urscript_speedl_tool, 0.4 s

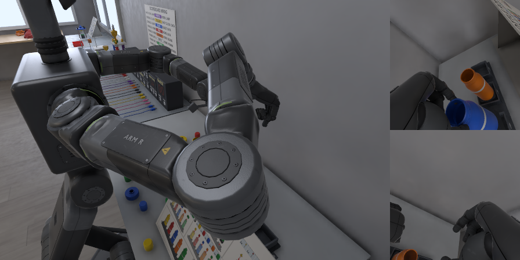R 160 324 509, 3 100 -4, 95 -1 30, 28, tips 15 17 124, 15 76 125, 6 44 74, -10 41 66, -21 39 60. L 111 490 606, 1 100 -1, -70 1 71, 23, tips 16 -20 124, 15 -72 126, 7 -45 63, -10 -43 56, -22 -42 51. Base. Camera 732, -1 56 83, 100 1 0

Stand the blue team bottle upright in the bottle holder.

speedl(in_tool([-0.001, 0.000, 0.000, 0.00, 0.00, 0.00]), a=5) # right
rq_move(181) # right
set_thumb([0.000, 0.000, 0.000]) # right
set_index([0.000, 0.000, 0.000]) # right
set_middle([0.000, 0.000, 0.000]) # right
set_ring([0.000, 0.000, 0.000]) # right
set_little([0.000, 0.000, 0.000]) # right
speedl(in_tool([0.009, -0.001, 0.058, -0.01, 0.01, 0.07]), a=5) # left
rq_move(234) # left
set_thumb([0.000, 0.000, 0.000]) # left
set_index([0.000, 0.000, 0.000]) # left
set_middle([0.000, 0.000, 0.000]) # left
set_ring([0.000, 0.000, 0.000]) # left
set_little([0.000, 0.000, 0.000]) # left
set_base([0.000, 0.000, 0.000])
